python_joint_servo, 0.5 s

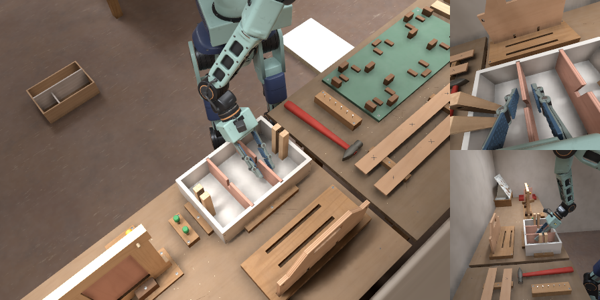R joints -7 60 -35 130 -51 -67 -157, 496 -71 65, 61 28 -74, 41 -91 -1, 35. Torso joints 427. Base. Camera 1050 -235 1092, -53 6 -84, 27 96 -10
arm.servo_j([-0.123, 1.049, -0.607, 2.266, -0.893, -1.168, -2.746])
arm.gripper.move(0.035)
torso.move(0.427)
base.move(0.000, 0.000, 0.000)

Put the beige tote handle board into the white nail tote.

arm.servo_j([-0.157, 0.935, -0.651, 2.295, -0.972, -1.105, -2.676])
